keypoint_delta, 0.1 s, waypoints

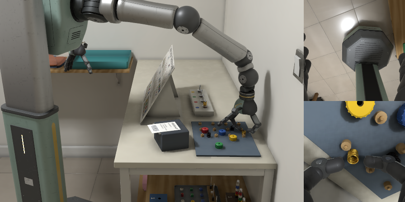R 371 696 1401, 0 100 0, -78 0 62, 24, tips 0 -22 129, 23 103 129, 0 20 131, -23 103 129. L -408 609 2006, 0 100 0, 90 0 -44, 126, tips 0 76 145, 23 -74 147, 0 -74 147, -23 -74 147. Base. Camera 721, 0 37 93, 100 1 0

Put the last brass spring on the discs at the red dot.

R500502500497499504504499498t500504500i500499501m500497500r500500500 L500500500500500500500500500 B501500500
